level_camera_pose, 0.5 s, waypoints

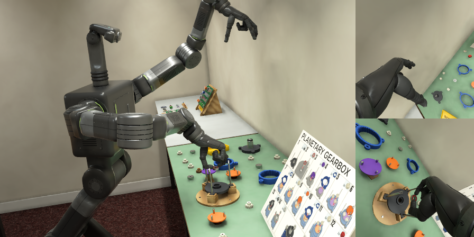R 75 518 1254, 5 98 -18, 94 2 34, 9, tips 18 30 107, 18 62 108, 6 45 63, -10 43 56, -22 42 51. L 253 92 1604, 0 100 0, -97 0 24, 96, tips 15 12 123, 24 -105 124, 6 -106 125, -10 -40 66, -21 -39 60. Base. Camera 628, -3 24 97, 99 12 0
R519630564505598482594502534009t500500500i500500500m500500500r500500500l500500500 L563523651500600500403500524096t500500500i500500500m500500500r500500500l500500500 B500500500

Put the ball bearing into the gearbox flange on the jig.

R518643564506598482592502539000t500505497i501494497m500499501l501499500 Li499500500
